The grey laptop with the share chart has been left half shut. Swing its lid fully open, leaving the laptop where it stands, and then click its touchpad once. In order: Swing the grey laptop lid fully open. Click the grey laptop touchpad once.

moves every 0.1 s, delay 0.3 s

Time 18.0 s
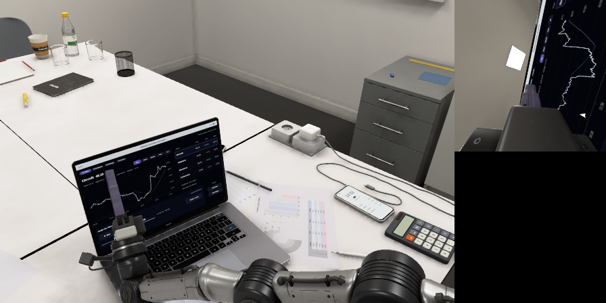C532 R439621424468436570472577558000e516626351

R490525510491498495500
R491524509491498494500
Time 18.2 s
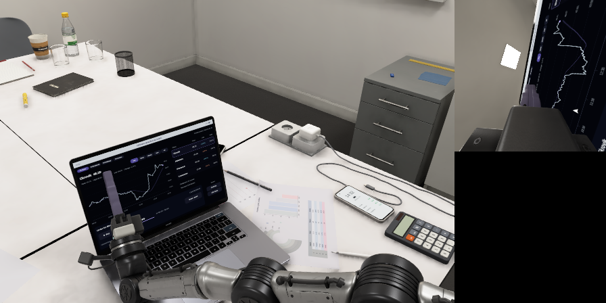C532 R436624427466441573474581553000e515626352

R491525508491498494500
R492526507491498494500
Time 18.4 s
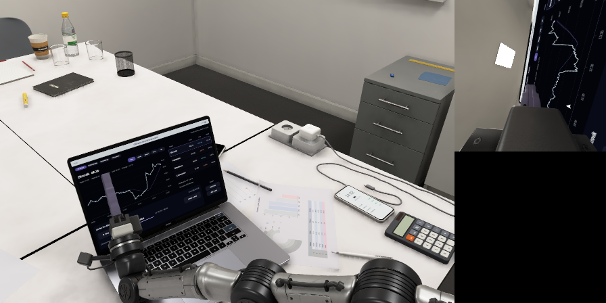C532 R434628429464445575475584549000e515627352

R493527506491498494500
R494525506491498495500
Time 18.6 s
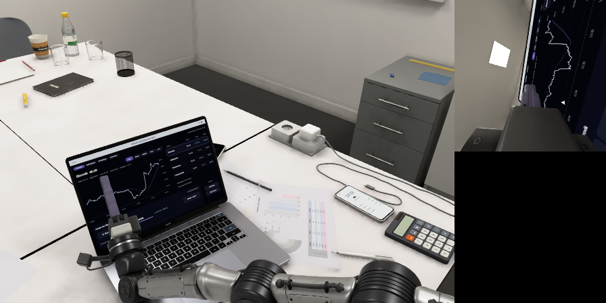C532 R433630430461449577477586545000e515628352

R494527505491499494500
R495528503492499494500
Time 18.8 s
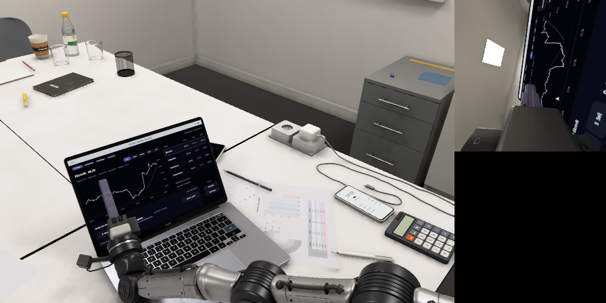C532 R431634432458456580479590539000e515629353

R495530502491498494500
R495530502491498494500
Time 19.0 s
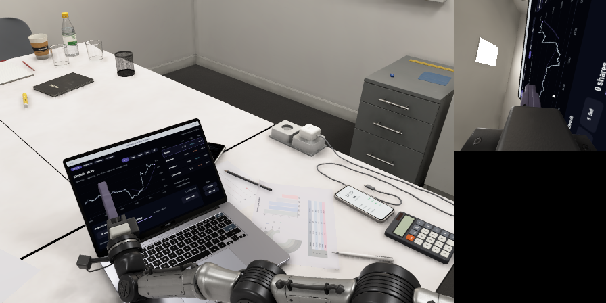C532 R430637434457461581481592534000e515629353

R496529501492499494500
R497529500492499494500
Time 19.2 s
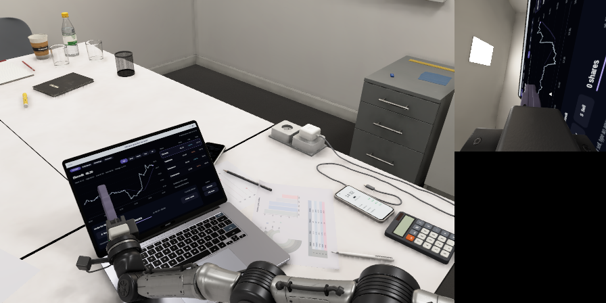C532 R429641435455466583483594529000e514629353

R497529499493498494500
R498530498493498494500
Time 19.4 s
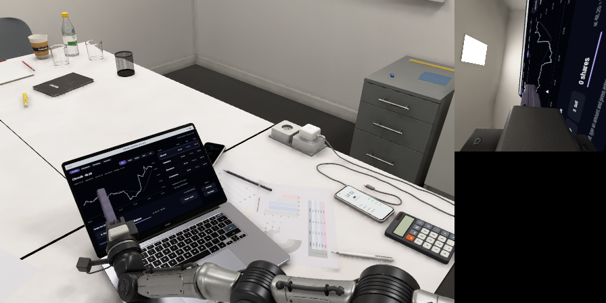C532 R427644435454472584485596524000e514629353

R498532497493499494500
R499531496
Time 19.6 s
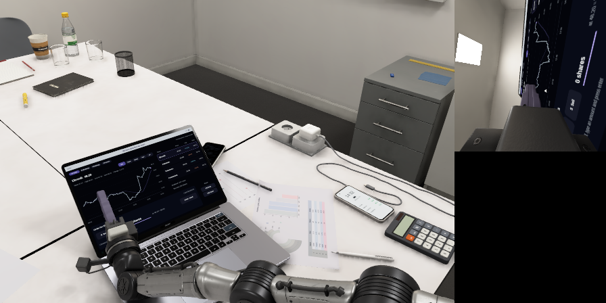C532 R427646436453475585486597521000e514629353

hold
R500529495496498495500
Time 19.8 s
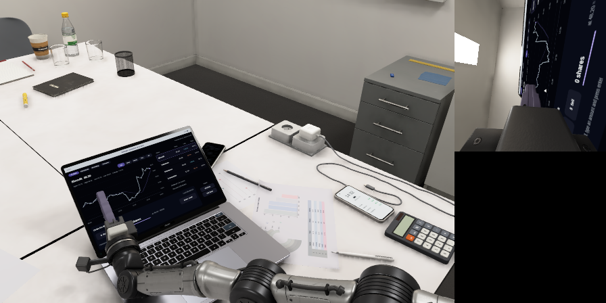C532 R426647437452478585487598518000e514628353

hold
hold
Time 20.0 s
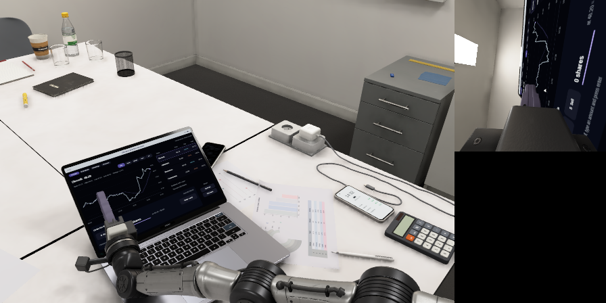C532 R426647437453478585488598518000e514629353

hold
R502520494498499496500
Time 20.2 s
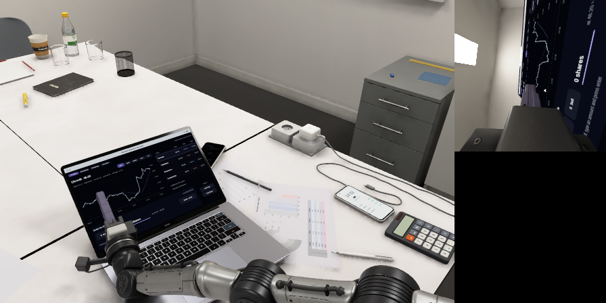C532 R426647437452478585487598518000e514629353

R503510492501499497500
R504499491503499499500
R503488491504499499500
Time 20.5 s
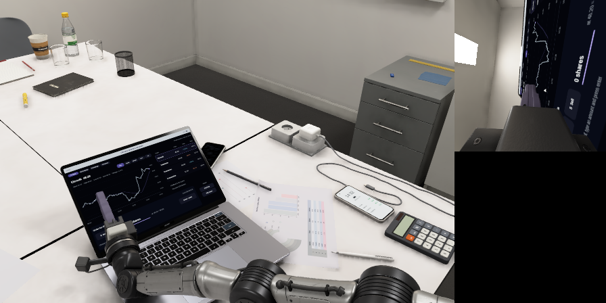C532 R426647437452478585487598518000e514629353

R495486491502497494500
R487490490499494489500
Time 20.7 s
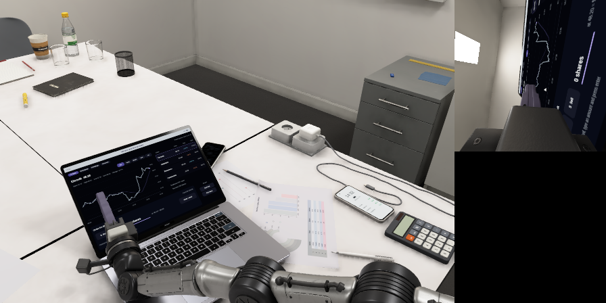C532 R427646435452476584488597521000e514627353

R484497487498490487500
R483499483498488487500
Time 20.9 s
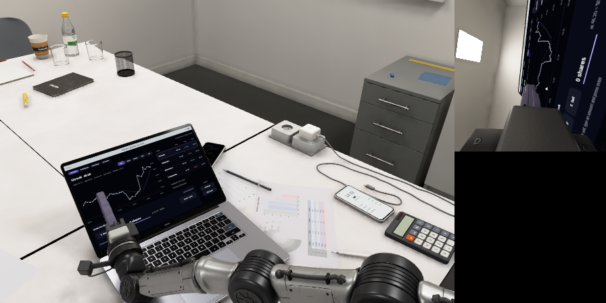C532 R427643433451474583489597523000e514623353

R484500481498487488500
R485499478498485489500
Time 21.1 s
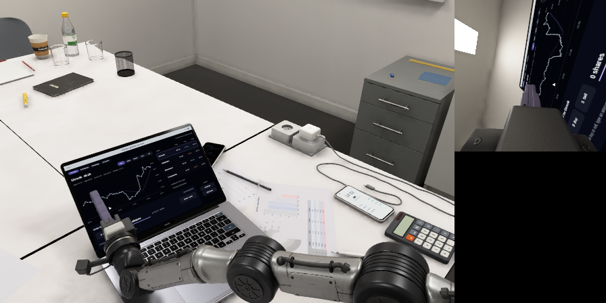C532 R424642431444480580497598522000e513616353

R489501477497485489500
R492502476497486489500
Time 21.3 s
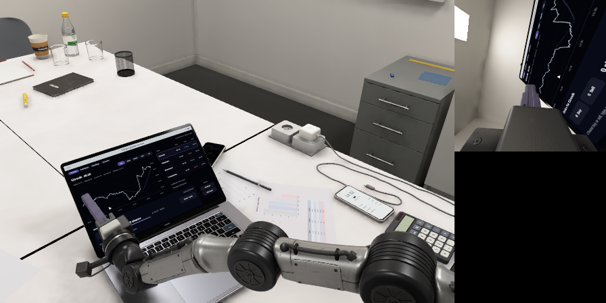C532 R420642427435487575504598520000e513609353

R497503476496486489500
R503503478495487488500
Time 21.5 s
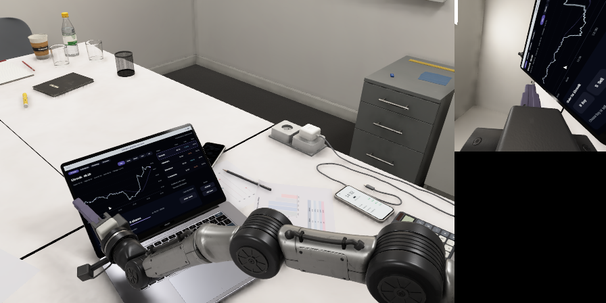C532 R417642422426494567510598519000e514602353

R515503485494492486500
R526504492494496484500
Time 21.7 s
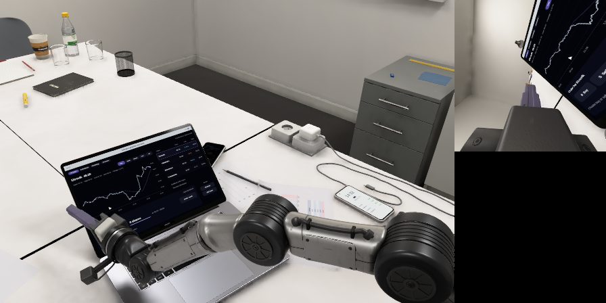C532 R416642416419502559516597518000e515596353

R535505498493499484500
R542506501493502484500
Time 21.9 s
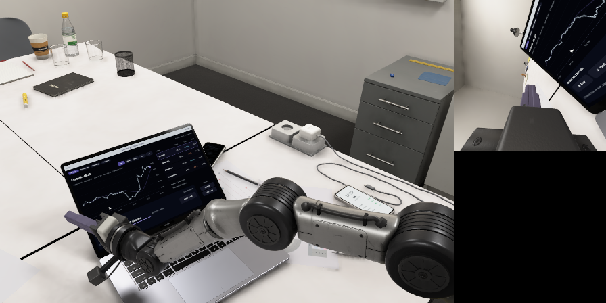C532 R417643412415512552523596516000e517589354

R545506501493503483500
R547506501493503483500
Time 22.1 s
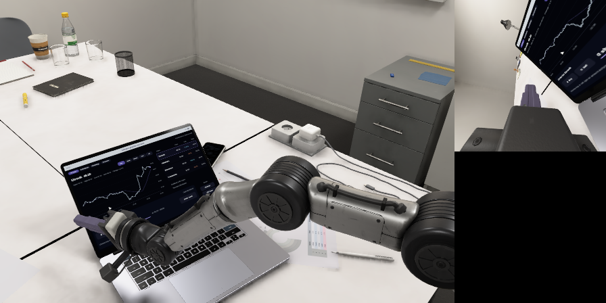C532 R424644411416525549535593512000e521580354

R549508500493503483500
R550508499492503484500
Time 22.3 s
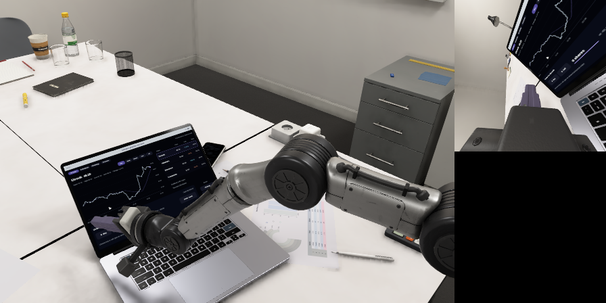C532 R431645411420534549543590508000e525572354

R550509497492502484500
R550511494491502484500
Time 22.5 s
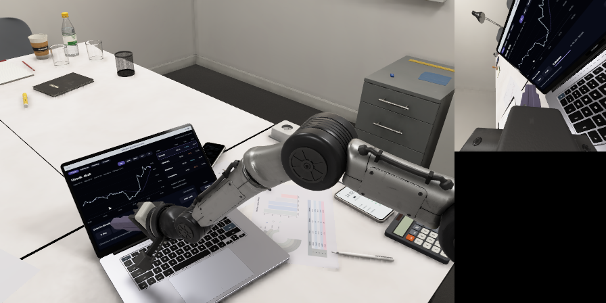C532 R444647411428549548557582501000e530564354

R549513492491502484500
R547514490491502484500
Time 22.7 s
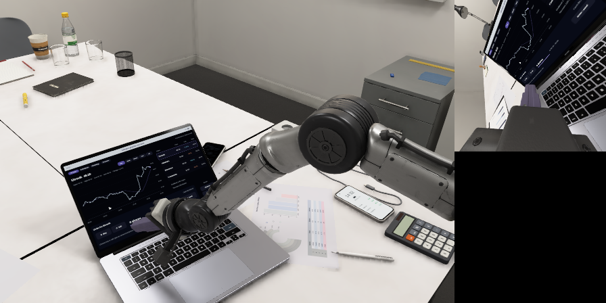C532 R455648410435560546566575495000e534558353

R544515488491501484500
R539516486490500486500
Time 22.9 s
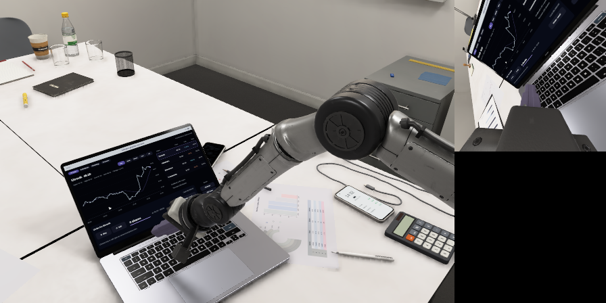C532 R463650409441568543572568491000e539553353

R532516486491500488500
R526515487492499489500
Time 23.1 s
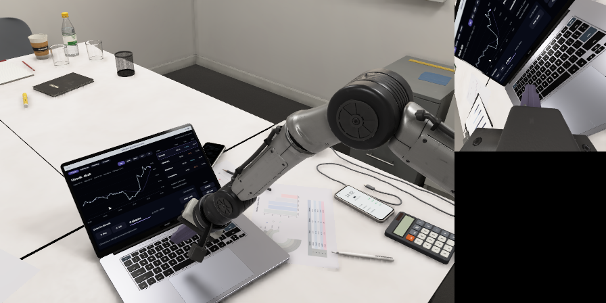C532 R476654406453579538581556484000e542549353

R519513489494499491500
R513510491496499493500
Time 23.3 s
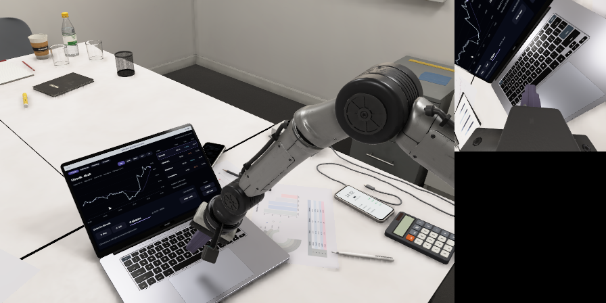C532 R484658403461586532586546481000e544547353

R507506495
R502502499499500499500
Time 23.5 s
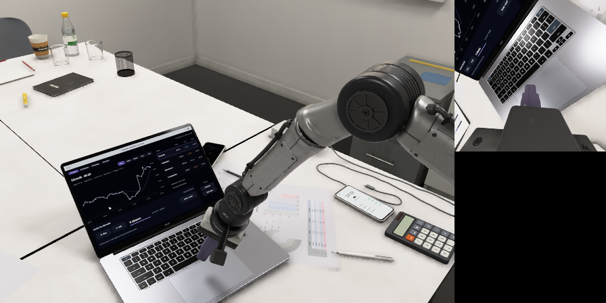C532 R488660400466590528589540479000e544547353

hold
hold
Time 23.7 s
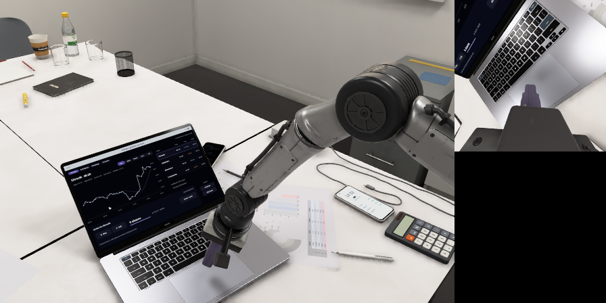C532 R491663398471593524592534479000e544547354

R500504501
R499508501
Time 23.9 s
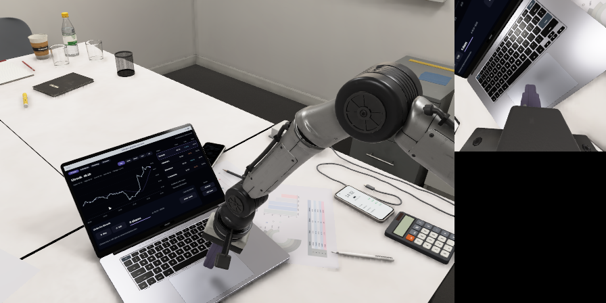C532 R492663398471593524592534478000e544547354

R499510501
R499509501
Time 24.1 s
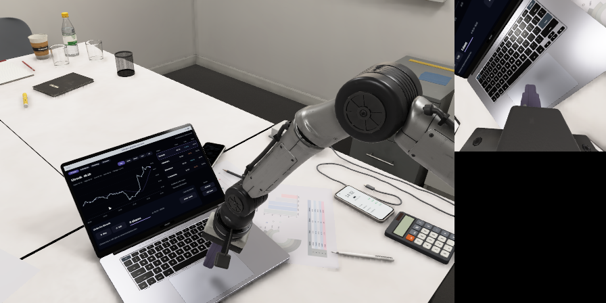C532 R492663398471593524592534478000e544547354

R500508501
R500506501
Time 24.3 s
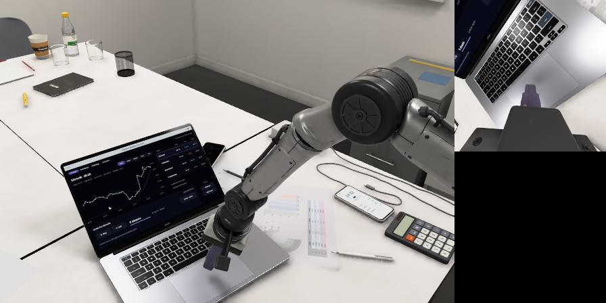C532 R491665398471593524592534478000e543549355

R500505500
R500505500
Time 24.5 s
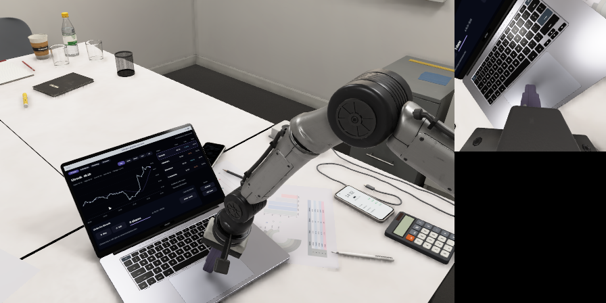C532 R491667398472593524592534479000e543550355

hold
R500503500
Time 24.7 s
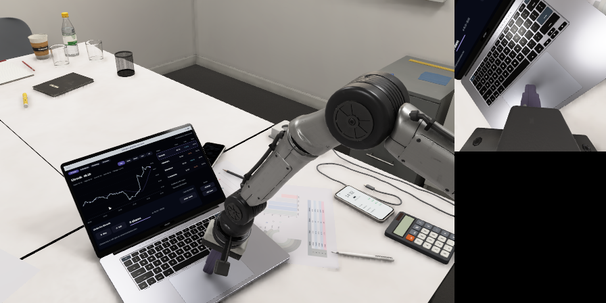C532 R491668399471593524592534479000e542551356

hold
hold
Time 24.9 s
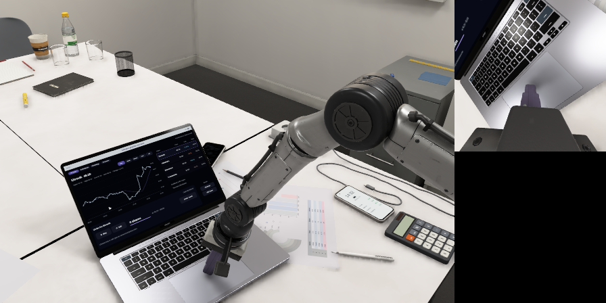C532 R491669399471593524592534479000e542551356

R500494499
R501483499500500500540
R503472497500500500540
R506464495501500500540
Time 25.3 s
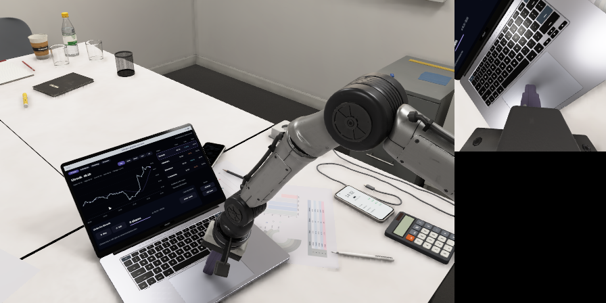C532 R491669399471593524592534479000e542552356

R511460490500500500540
R516459487500501500540
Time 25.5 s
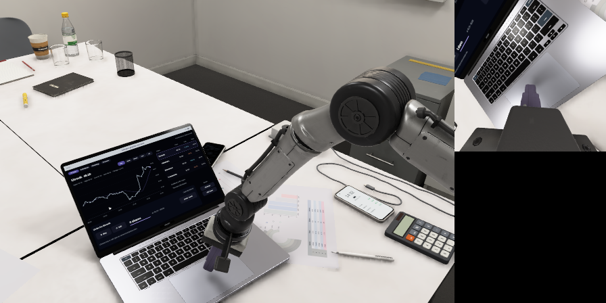C532 R492664398471593524592534479005e543549355

R521461484500500500539
R523465480
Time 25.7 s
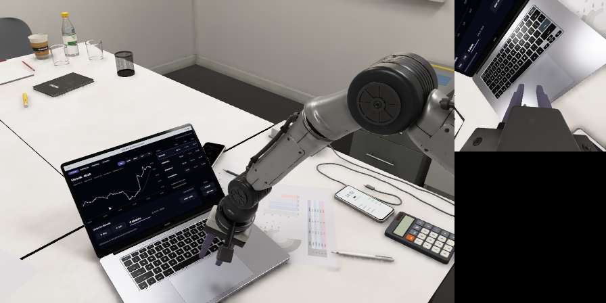C532 R493656397471593524592534479033e547544352

R524470479
R523475481
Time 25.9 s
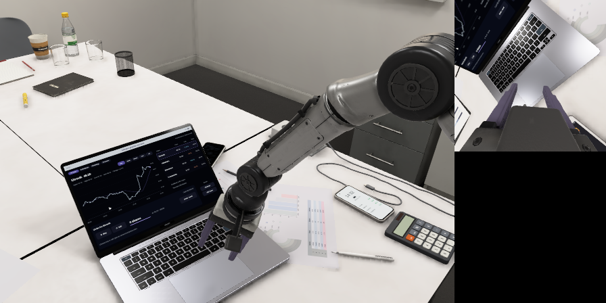C532 R497647394471593525591534478062e552537347

R520481484
R515487488
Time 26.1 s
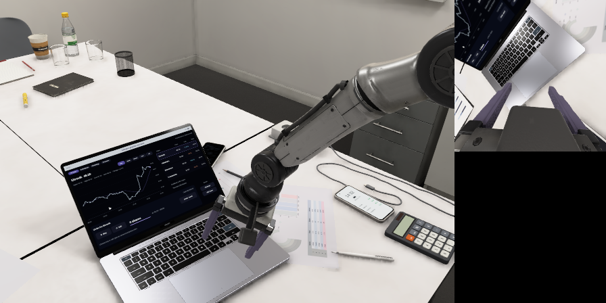C532 R502639389471593524592534479080e558531342

R508494493
hold
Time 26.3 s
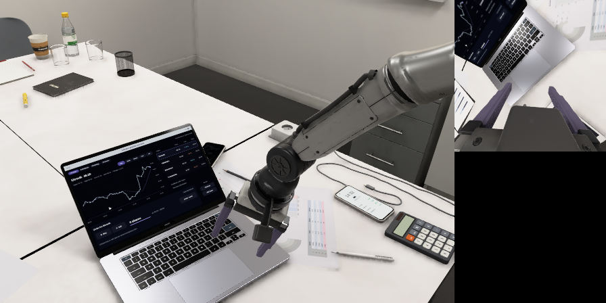C532 R507634385471593524592534479080e564527337

hold
hold
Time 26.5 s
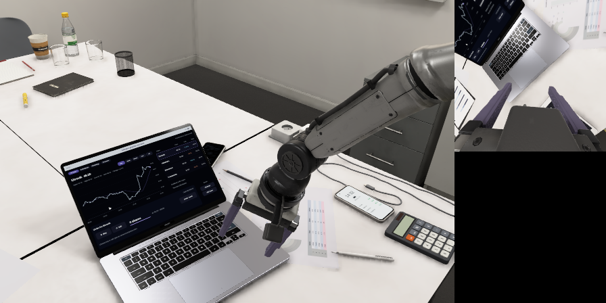C532 R510632383471593524592534479080e568524333

hold
hold
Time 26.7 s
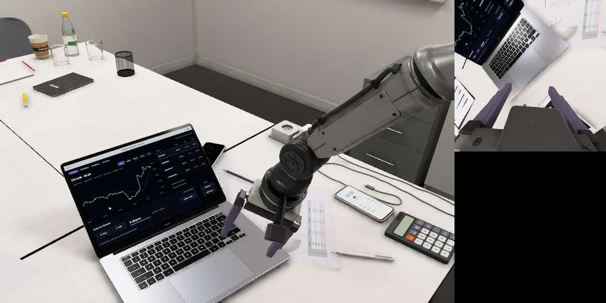C532 R510632382471593524592534479080e569524333

hold
hold
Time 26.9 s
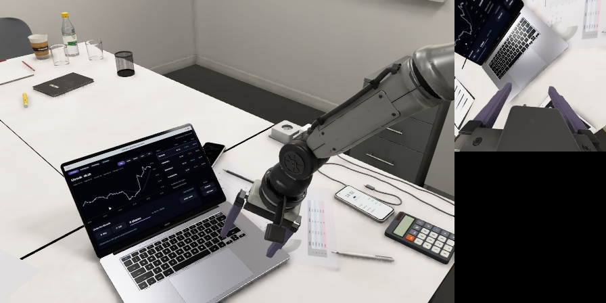C532 R510632382471593524592534479080e569524333

hold
hold
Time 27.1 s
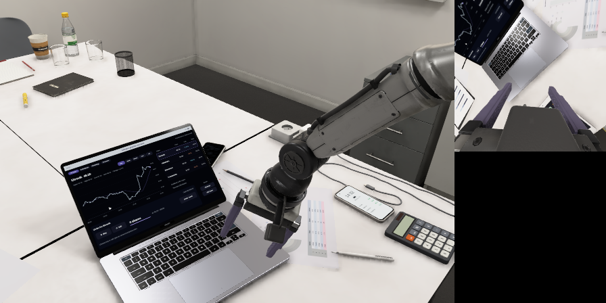C532 R510632382471593524592534479080e569524333

hold
hold
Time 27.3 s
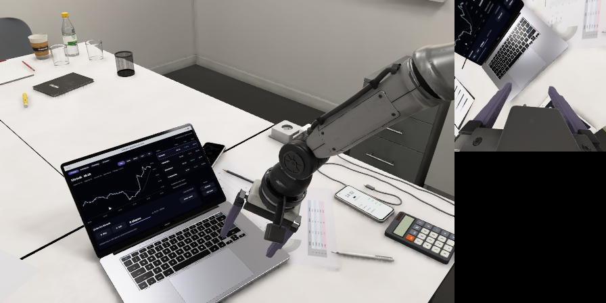C532 R510632382471593524592534479080e569524333

done
